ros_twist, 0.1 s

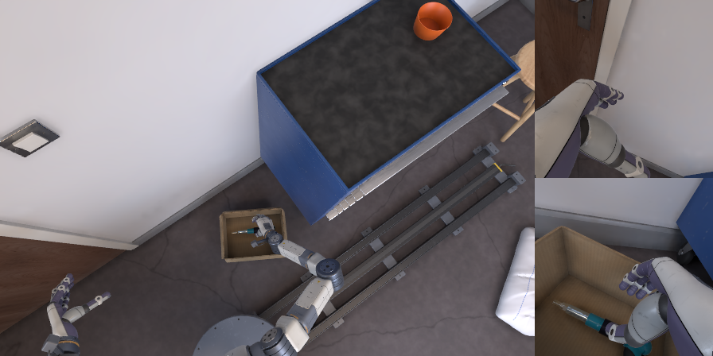R 488 -406 151, 18 32 -93, 91 -42 3, 51, tips 15 14 124, 21 80 125, 4 80 126, -12 81 122, -28 82 109. L 526 71 980, 37 -70 -61, -83 -55 13, 96, tips 15 12 123, 21 -106 124, 4 -106 125, -13 -107 122, -28 -104 102. Base. Camera 304 -342 1924, 20 -14 -97, -58 -82 0

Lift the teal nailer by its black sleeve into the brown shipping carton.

right_twist: {linear: {x: -0.001, y: -0.006, z: 0.219}, angular: {x: 0.13, y: -0.32, z: 0.03}}
right_gripper: {position: 0.051}
right_thumb: {thumb_x: 0.000, thumb_y: 0.000, thumb_z: 0.000}
right_index: {index_x: 0.000, index_y: 0.000, index_z: 0.000}
right_middle: {middle_x: 0.000, middle_y: 0.000, middle_z: 0.000}
right_ring: {ring_x: 0.000, ring_y: 0.000, ring_z: 0.000}
right_little: {little_x: 0.000, little_y: 0.000, little_z: 0.000}
left_twist: {linear: {x: 0.000, y: 0.000, z: 0.000}, angular: {x: 0.00, y: 0.00, z: 0.00}}
left_gripper: {position: 0.096}
left_thumb: {thumb_x: 0.000, thumb_y: 0.000, thumb_z: 0.000}
left_index: {index_x: 0.000, index_y: 0.000, index_z: 0.000}
left_middle: {middle_x: 0.000, middle_y: 0.000, middle_z: 0.000}
left_ring: {ring_x: 0.000, ring_y: 0.000, ring_z: 0.000}
left_little: {little_x: 0.000, little_y: 0.000, little_z: 0.000}
cmd_vel: {linear: {x: 0.000, y: 0.000}, angular: {z: 0.00}}
